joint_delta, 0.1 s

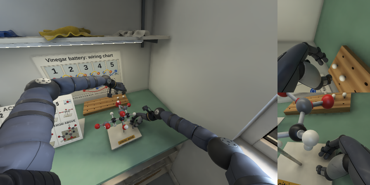R joints 71 -5 -94 51 119 -40 9, 511 231 36, -57 45 -68, 72 68 -15, 22, tips 15 28 124, 24 65 125, 6 65 125, -10 41 66, -22 39 60. L joints 105 54 -124 68 110 -30 -57, 699 439 141, 38 41 -83, -62 78 10, 32, tips 15 -23 124, 24 -70 125, 6 -71 125, -10 -40 66, -21 -39 59. Torso joints 708. Base. Head 22 33. Camera 129 31 590, 78 31 -54, 37 -93 0

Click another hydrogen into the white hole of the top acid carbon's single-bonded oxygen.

R485487496471501486485510t500500500i500500500m496520506r500500500l500500500 L443476515413537545562501t499499500i500500500m500500500r500500500l500500500 B500500500 E499500
